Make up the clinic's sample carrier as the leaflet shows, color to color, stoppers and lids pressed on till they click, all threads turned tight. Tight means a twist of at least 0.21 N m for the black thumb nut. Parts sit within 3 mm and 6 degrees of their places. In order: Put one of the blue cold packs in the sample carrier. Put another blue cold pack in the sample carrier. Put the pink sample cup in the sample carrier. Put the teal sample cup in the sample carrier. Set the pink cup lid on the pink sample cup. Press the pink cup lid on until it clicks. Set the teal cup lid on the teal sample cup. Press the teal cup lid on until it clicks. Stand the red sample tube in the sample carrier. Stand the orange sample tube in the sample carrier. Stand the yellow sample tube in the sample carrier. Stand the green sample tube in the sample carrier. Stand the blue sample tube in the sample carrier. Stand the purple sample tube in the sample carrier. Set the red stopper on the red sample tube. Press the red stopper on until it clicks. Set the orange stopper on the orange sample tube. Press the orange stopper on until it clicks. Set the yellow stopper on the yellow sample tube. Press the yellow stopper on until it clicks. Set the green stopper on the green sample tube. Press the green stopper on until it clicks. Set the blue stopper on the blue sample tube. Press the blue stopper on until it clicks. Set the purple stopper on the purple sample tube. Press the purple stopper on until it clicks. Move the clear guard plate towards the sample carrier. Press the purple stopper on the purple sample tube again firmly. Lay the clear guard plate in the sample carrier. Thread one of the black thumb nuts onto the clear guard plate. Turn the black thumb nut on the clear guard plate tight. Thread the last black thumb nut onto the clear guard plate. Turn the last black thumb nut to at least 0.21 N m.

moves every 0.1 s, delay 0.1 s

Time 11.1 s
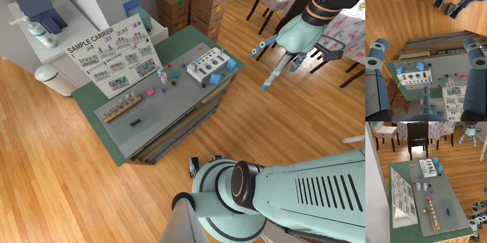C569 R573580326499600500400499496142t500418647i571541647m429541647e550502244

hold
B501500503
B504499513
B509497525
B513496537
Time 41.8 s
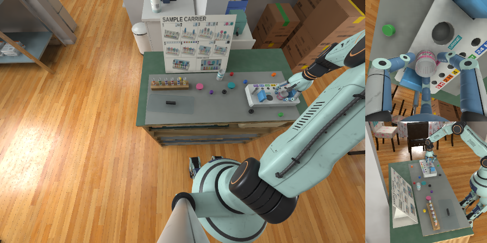C569 R644648347500600500494500600048t500468646i528516646m472516647e595537295

R500484500
R498481501t500499500
R489473506
R477469512
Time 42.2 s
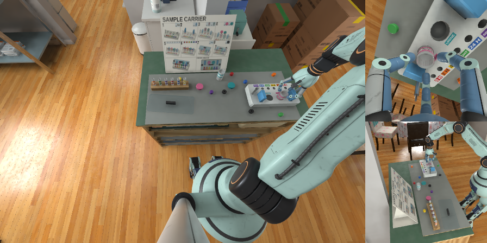C569 R642639349500600500494500600048t500468646i528516646m472516647e591532293

R466475517
R459486521
R456493523
R455496523
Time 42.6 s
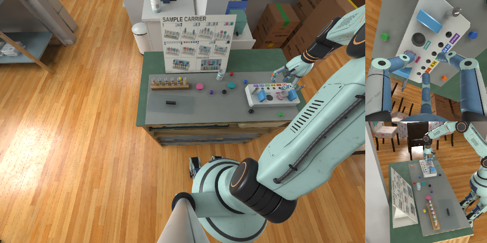C569 R625631357501600500494500600048t500467646i528516646m472516647e582528294

R455499523
R455500523
R455500523
R455500523
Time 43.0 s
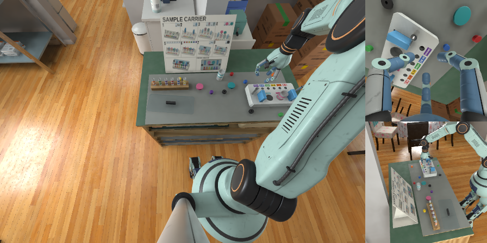C569 R605631367501600500494500600048t500467646i528516646m472516647e573528298

R455500523
R456500523
R455501523
R455502523
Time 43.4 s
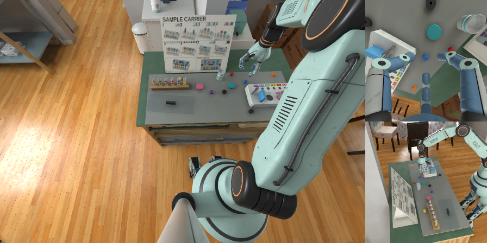C569 R585631378500600499494501600048t500467646i528516646m472516647e565530302

R455505523
R457509522
R463514519
R470518516
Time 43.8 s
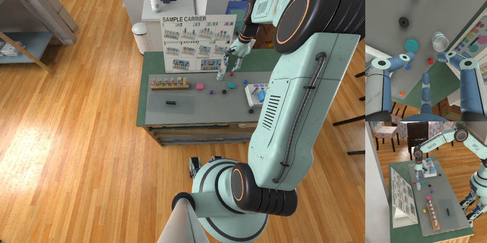C569 R566635387500600499494501600048t500467646i528516646m472516647e558537309

R481520510
R490518505
R497510502
R499503500501500500500
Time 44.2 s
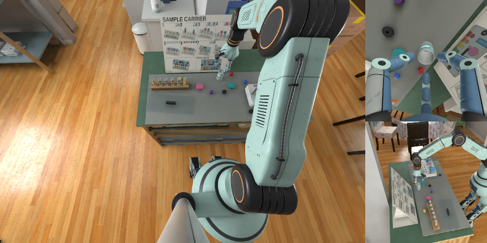C569 R561642390500600499494501600048t500467646i528516646m472516647e556541313

hold
hold
R501508500
R501515499
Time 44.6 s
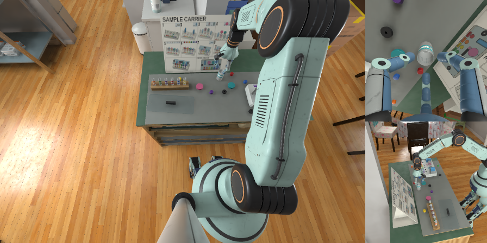C569 R561643390500600500494500600048t500467646i528516646m472516647e556542313

R500518499
R499516500
R500512500
R500508500
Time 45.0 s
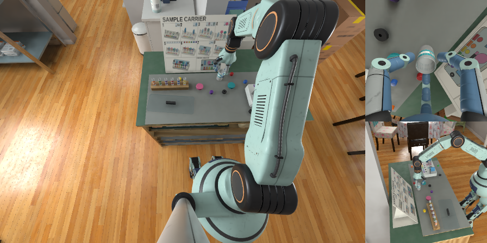C569 R561650390500600500494500600048t500467646i528516646m472516647e556544315

R500504500
hold
Rt500505500i495497500m505497500
Rt500512500i490494500m511494500
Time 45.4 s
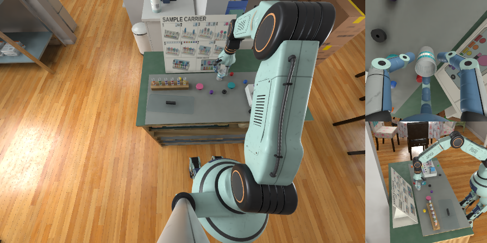C569 R561651390500600500494500600047t500468646i527516646m473516647e556545315

Ri490494500
Rt500501499i498499499m503498499
Rt500504497i493496496m508495495
Rt500509495i487492493m514492492
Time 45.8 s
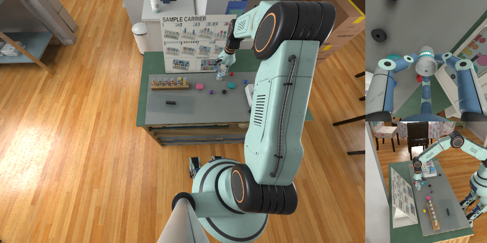C569 R561651390500600500494500600036t500474646i523513646m478513647e556545315

Rt500512495i484491492m516491492
Rm515492493
hold
hold
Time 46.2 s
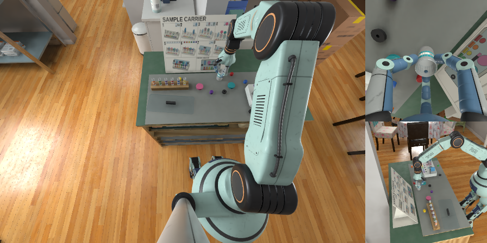C569 R561651390500600500494500600034t500475646i522512646m479512646e556545315

R500497500
R500493500
R501485500500503500500
R502476499500507500500
R507464496500510500500
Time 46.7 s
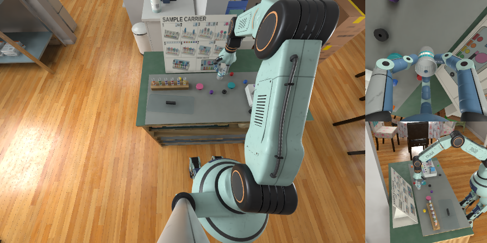C569 R561646390500600500498500600034t500475646i522512646m479512646e556542313

R513456492500513500500
R521457486500514500500
R528462482499514500500
R534469479499514500500
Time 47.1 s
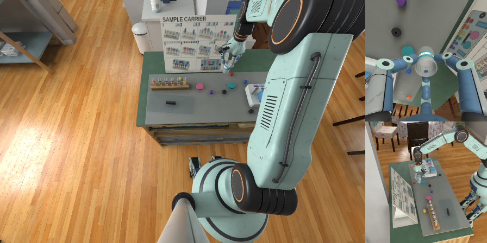C569 R568628385500600501517499599034t500475646i522512646m479512646e559531304

R538476477500514500500
R540482475500514500500
R542487473499514500500
R543492473499514500500
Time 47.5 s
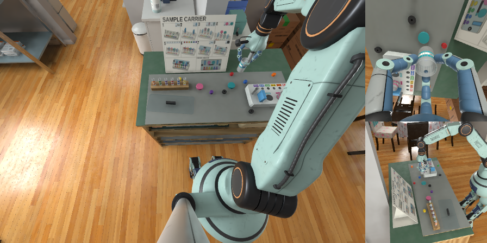C569 R585618375500600501538499593034t500475646i522512646m479512646e565524295

R544496473499514500500
R544499473500514499500
R543501473500514499500
R542506472499514500500
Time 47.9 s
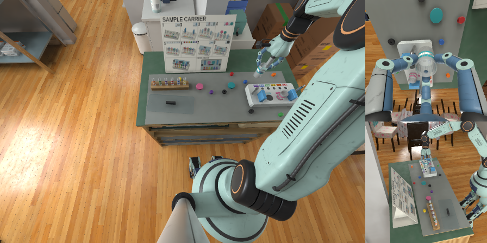C569 R604617363500600501557499582034t500475646i522512646m479512646e571521289

R543511473499514500500
R539519476500513499500
R535527478500513499500
R526533483500513499500
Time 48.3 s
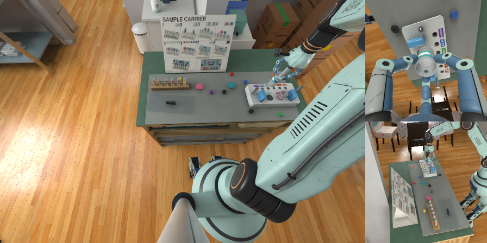C569 R623623351500600500573500569034t500475646i522512646m479512646e579522288

R516534490500511499500
R508530495500509500500
R503522498500506500500
R501512499500503499500
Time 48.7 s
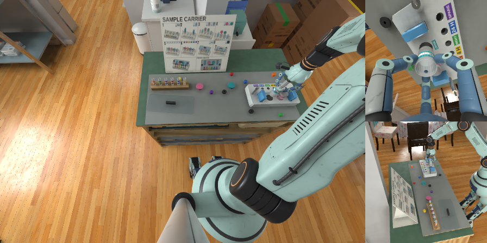C569 R629637347499600500583500556034t500475646i522512646m479512646e584527291

hold
R499500500
hold
hold
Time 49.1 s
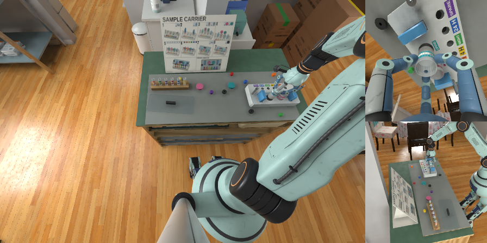C569 R629639347500600500584500555034t500475646i522512646m479512646e584527291

R500501500
R500502500
R500503500500500501500
R500503500
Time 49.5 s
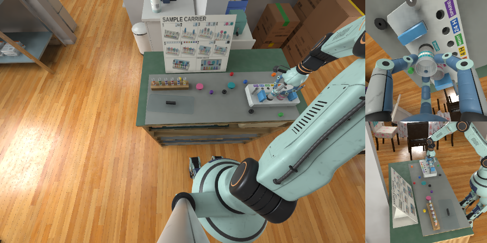C569 R629640347500600500584500555034t500475646i522512646m479512646e585527292

R500503500
R500504500
R500505500
R500506500
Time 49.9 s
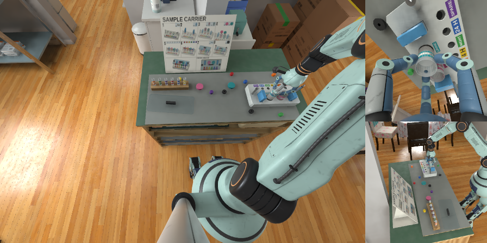C569 R629642347499600500584500555034t500475646i522512646m479512646e585528292

R500505500
R500505500
R500505500
R500505500
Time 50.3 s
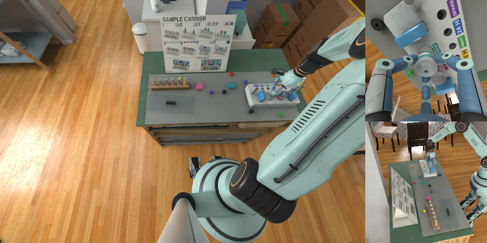C569 R629644347500600500584500555034t500475646i522512646m479512646e586529293

R500505500
R500505500
R500505500
R500505500
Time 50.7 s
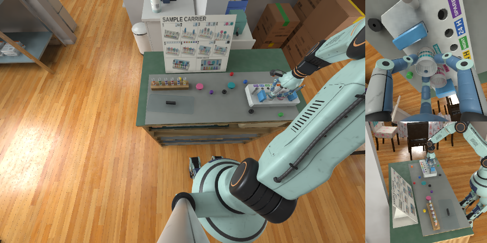C569 R629646347500600500584500555034t500475646i522512646m479512646e586530294

R500505500
R500505500
R500505500
R500504500t500508497i489494495m511494495
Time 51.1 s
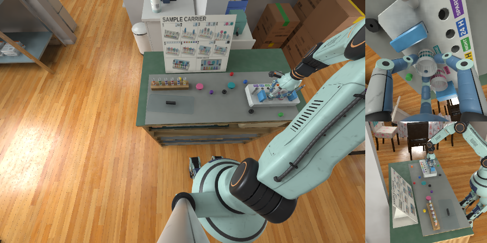C569 R629648347500600500584500555034t500475646i522512646m479512646e587531295

R500503500t500503499i496498499m504498499
Rt500499500i501501500m499501500
Rt500497500i503502500m497502500
R500500500t500496500i503502500m497502500
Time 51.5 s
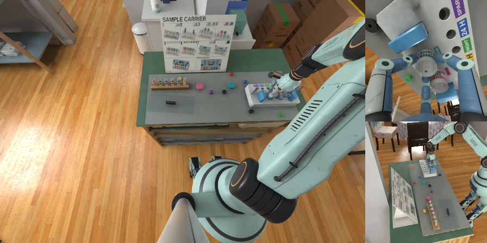C569 R629649347500600500584500555038t500473646i524513646m477513646e587531295

hold
Ri502501500m497502500
Rt500499500
Rt500499501i501501501
R500499500t500498501i501501501m498501501
R500495500
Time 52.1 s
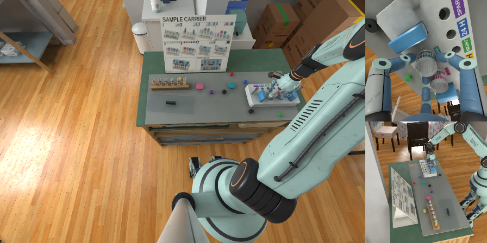C569 R629649347500600500584500555045t500469646i527515646m473515646e587531295

R500490500
R500485500
R498480501t500497500i503502500m498502500
R486473504
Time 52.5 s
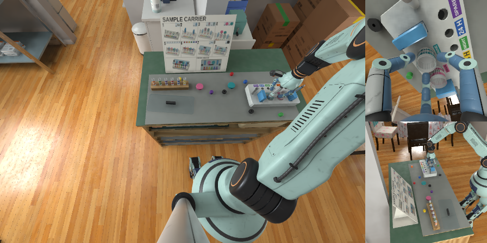C569 R629644347500600500584500555048t500468647i527516647m472516647e585528293

R472468507500499500500
R461474510
R453485512499499500500
R449493513499499500500
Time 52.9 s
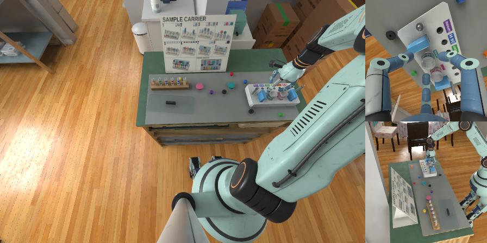C569 R616632351500600501583500556053t500465647i530518647m470518647e575522289

R448497513500499500500
R449499513500499500500
R448500513500499501500
R449500513500498501500
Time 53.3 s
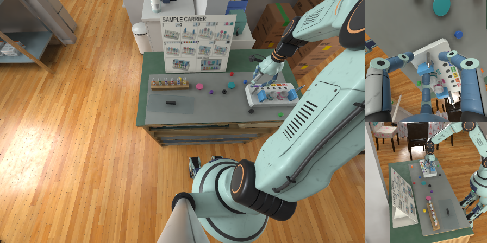C569 R592631356501600500582500557053t500465647i530518647m470518647e565519290

R449500513
R449501513
R449502513501499501500
R449504513
